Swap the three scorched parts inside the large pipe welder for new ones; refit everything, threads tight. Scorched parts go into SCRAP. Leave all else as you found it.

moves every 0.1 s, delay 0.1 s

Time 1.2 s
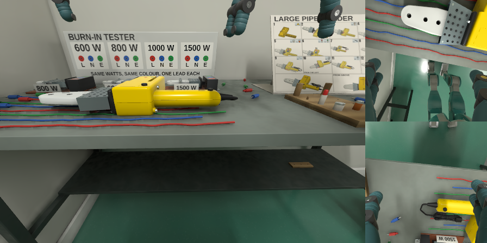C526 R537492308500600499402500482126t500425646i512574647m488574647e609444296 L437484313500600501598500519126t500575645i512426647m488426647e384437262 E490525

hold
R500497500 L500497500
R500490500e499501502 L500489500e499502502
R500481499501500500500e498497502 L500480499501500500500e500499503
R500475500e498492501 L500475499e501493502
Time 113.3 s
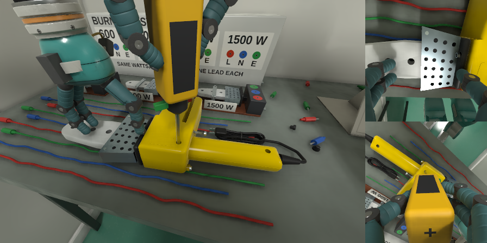C540 R500509289498600499412498452035t500476644i512528646m488527646e569428268 L468543300507600501598493482090t500554646i512447647m488447647e392469290 E514540

hold
R502507502 Lt500496501
hold
hold
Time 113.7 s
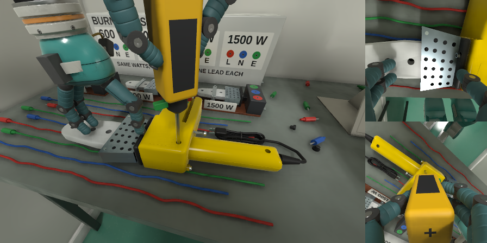C540 R500509289498600499412498452035t500476644i512528646m488527646e569428268 L468543300507600501598493482090t500554646i512447647m488447647e392469290 E514540

hold
hold
R502509502
R501511502 Lt500496502
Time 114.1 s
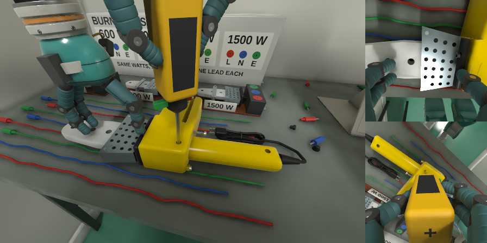C540 R500509289498600499412498452035t500476644i512528646m488527646e569428268 L468543300507600501598493482090t500554645i512447647m488447647e392469290 E514540

R502512502
R502513501
hold
R502513500
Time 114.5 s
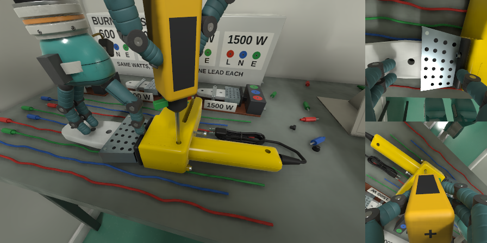C540 R500509290498600500413498451035t500476643i512528646m488527646e569428268 L468543300507600501598493482090t500555646i512447647m488447647e392469290 E514540

hold
hold
hold
hold
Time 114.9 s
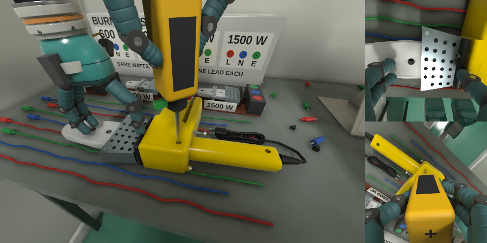C540 R500509290498600500413498451035t500476643i512528646m488527646e569428268 L468543300507600501598493482090t500555646i512447647m488447647e392469290 E514540

hold
hold
hold
hold
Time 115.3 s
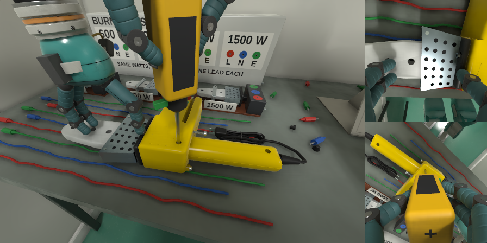C540 R500509289498600500413498451035t500476643i512528646m488527646e569428268 L468543300507600501598493482090t500555646i512447647m488447647e392469290 E514540

hold
R502514501
hold
hold
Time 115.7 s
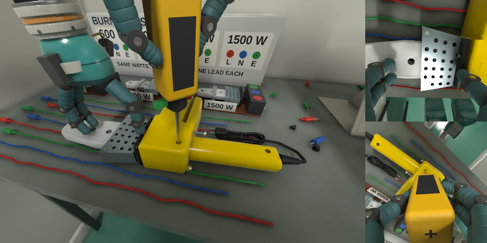C540 R500509290498600500413498451035t500476643i512528646m488527646e569428268 L468543300507600501598493482090t500555646i512447647m488447647e392469290 E514540

hold
R502515500
hold
hold
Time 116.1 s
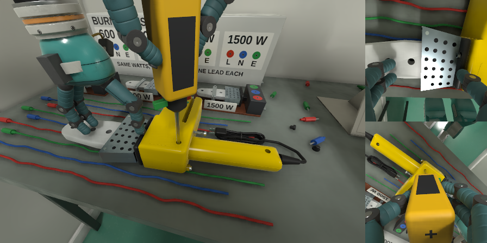C540 R500509290498600500413498451035t500476643i512528646m488527646e569428268 L468543300507600501598493482090t500555646i512447647m488447647e392469290 E514540

hold
hold
hold
hold
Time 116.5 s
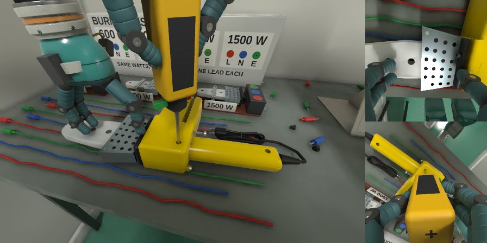C540 R500509290498600500413498451035t500476643i512528646m488527646e569428268 L468543300507600501598493482090t500555646i512447647m488447647e392469290 E514540

hold
hold
hold
Lt500497502
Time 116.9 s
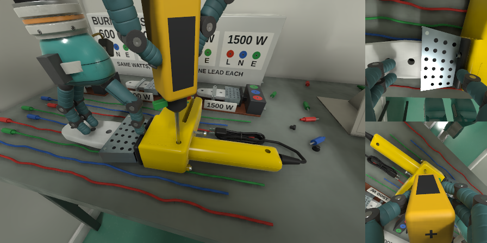C540 R500509290498600500413498451035t500476643i512528646m488527646e569428268 L468543300507600501598493482090t500555646i512447647m488447647e392469290 E514540

hold
hold
R503513501 Lt500496501
R503510501
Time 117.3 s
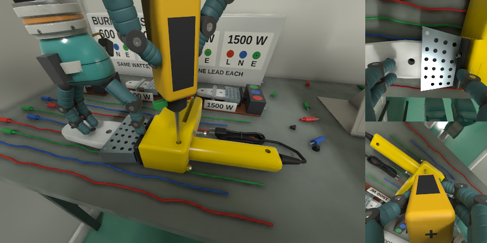C540 R500509290498600500413498451035t500476643i512528646m488527646e569428268 L468543300507600501598493482091t500555646i512447647m488447647e392469290 E514540

R502508501
R502506501
R502503500
R501502500
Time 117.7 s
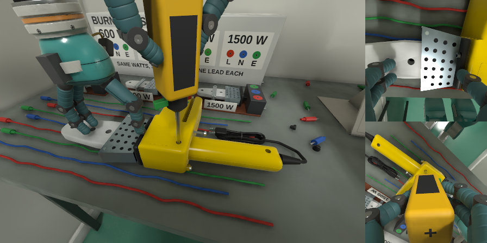C540 R499508290498600499413498450035t500476644i512527646m488527647e568428270 L466543301507600501598493482090t500555645i512447647m488447647e390469291 E514540

R501501501
hold
hold
hold
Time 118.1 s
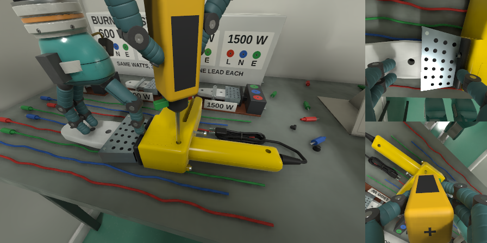C540 R499508290499600499413498450035t500476644i512527646m488527647e568427269 L466543301507600501598493482090t500555645i512447647m488447647e390468291 E514540

hold
R500500502
hold
Lt500496502
hold
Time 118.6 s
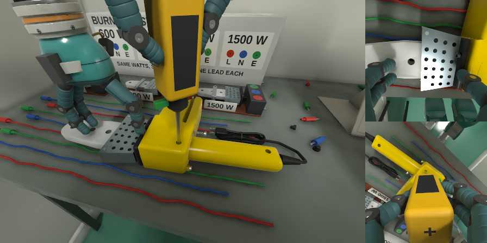C540 R499508290499600499413498450035t500475644i512527646m488527647e567427269 L466543301507600501598493482090t500555645i512447647m488447647e390469291 E514540

hold
R501501501
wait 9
R500495501
R501490501
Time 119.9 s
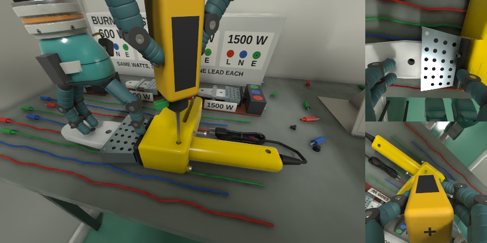C540 R499508290499600499413498450035t500475644i512527646m488527647e568427269 L466543301507600501598493482090t500555645i512447647m488447647e390469291 E514540

R501485501
R500483501
R500480501
R504480501
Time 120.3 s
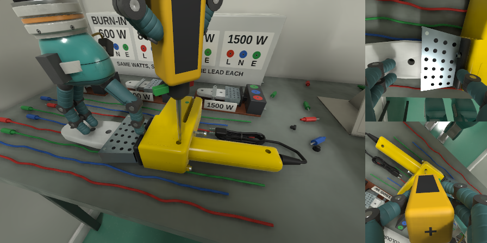C540 R499500290499600499413498450035t500476644i512527646m488527647e568424267 L466543301507600500598493482090t500555645i512447647m488447647e390469291 E514540

R519488502
R535497502500500500500
R546504502500499500500 Lt500495502
R551507503
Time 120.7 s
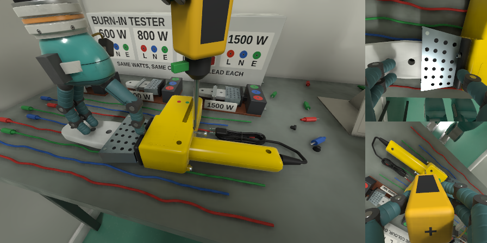C540 R510497291499600499413499450035t500476644i512528646m488527647e580423263 L466543301507600500598493482091t500555646i512447647m488447647e390469291 E514540

R552508503
R550508502
R541506502e529503482
R530504502
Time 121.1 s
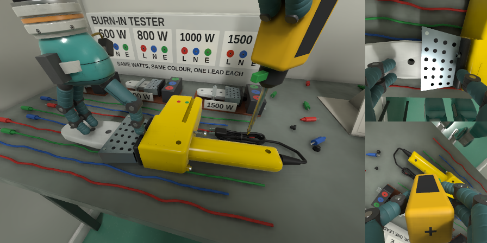C540 R532501291498600499414498450035t500476644i512527646m488527647e597426255 L466543301507600500598493482090t500554646i512447647m488447647e390469291 E514540

R515501502
R505500501
hold
hold
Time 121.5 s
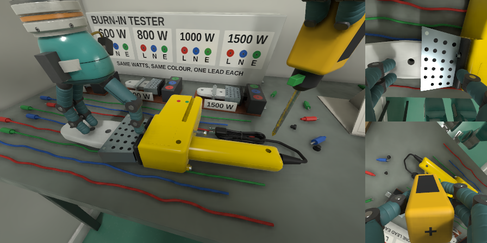C540 R537501291499600499414498450035t500476644i512528646m488527647e600426253 L466542301507600500598493482090t500555646i512447647m488447647e390468291 E514540

hold
hold
R500501502
R499502502
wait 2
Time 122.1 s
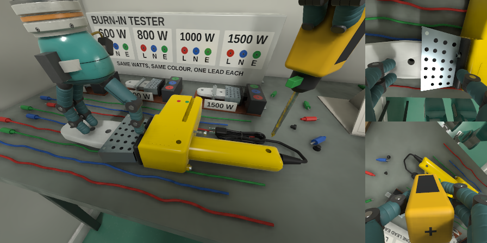C540 R537502291499600499414498450035t500476644i512527646m488527647e599426253 L466543301507600500598493482090t500555646i512447647m488447647e390468291 E514540

hold
R501504499
R502508496500499501500
R502509495500500502500
R502508495500500502500
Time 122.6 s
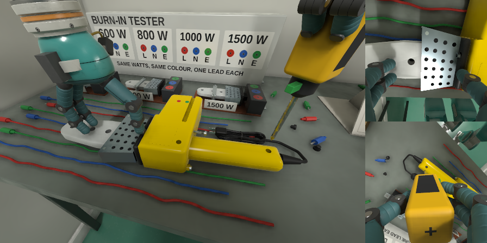C540 R538504290498600499414498449035t500476644i512527646m488527647e601427253 L466543301507600500598493482090t500555646i512447647m488447647e390468291 E514540

R501505498
hold
R500500501
hold
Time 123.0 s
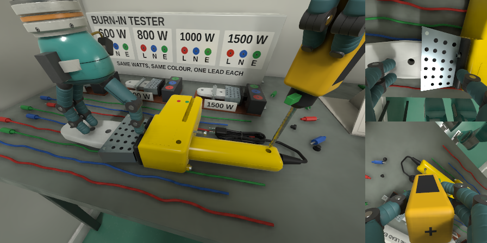C540 R538506289497600499414497449035t500476644i512527646m488527647e602428252 L466543301507600500598493482090t500555646i512447647m488447647e390468291 E514540

hold
R501502501
R501505501
R500506501
R500506501 Lt500496501
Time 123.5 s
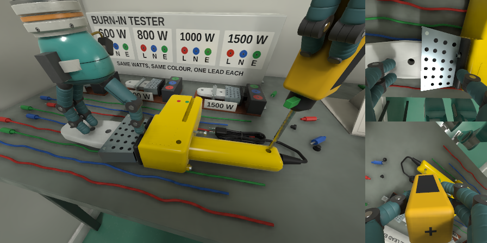C540 R538508289497600499414497449035t500476644i512528646m488527647e602429253 L466543301507600500598493482090t500555646i512447647m488447647e390468291 E514540

R500506501
R500506501
hold
hold
